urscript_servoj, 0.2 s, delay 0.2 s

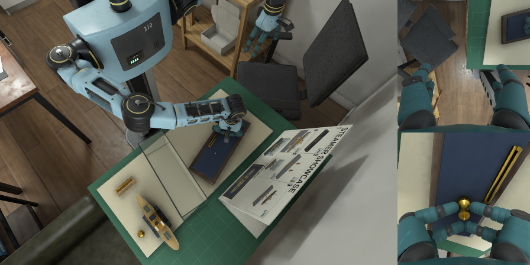R joints 84 -7 -100 56 95 -76 -150, 488 97 859, -6 9 -99, -85 -53 0, 15, tips 19 -15 108, 19 16 108, -19 7 108, -19 -6 108. L joints 148 81 -126 116 106 -105 124, 378 366 1083, 0 0 -100, 0 -100 0, 112, tips 19 66 131, 19 -66 131, -19 -66 131, -19 66 131. Torso joints 684. Base. Camera 702 -278 1687, -32 30 -90, 69 72 0
servoj([1.4605, -0.1143, -1.7429, 0.9730, 1.6612, -1.3209, -2.6214]) # right
rq_move(221) # right
set_thumb([0.019, -0.015, 0.108]) # right
set_index([0.019, 0.016, 0.108]) # right
set_middle([-0.019, 0.007, 0.108]) # right
set_ring([-0.019, -0.006, 0.108]) # right
servoj([2.5781, 1.4208, -2.2071, 2.0198, 1.8518, -1.8383, 2.1620]) # left
rq_move(0) # left
set_thumb([0.019, 0.066, 0.131]) # left
set_index([0.019, -0.066, 0.131]) # left
set_middle([-0.019, -0.066, 0.131]) # left
set_ring([-0.019, 0.066, 0.131]) # left
set_torso([0.684])
set_base([0.000, 0.000, 0.0000])

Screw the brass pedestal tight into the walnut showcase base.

servoj([1.4910, -0.1069, -1.7865, 1.0021, 1.6426, -1.2499, -1.8457]) # right
rq_move(255) # right
set_thumb([0.019, -0.012, 0.107]) # right
set_index([0.019, 0.011, 0.106]) # right
set_middle([-0.019, 0.004, 0.106]) # right
set_ring([-0.019, -0.002, 0.106]) # right
servoj([2.5795, 1.4179, -2.2055, 2.0173, 1.8549, -1.8403, 2.1623]) # left
set_torso([0.683])
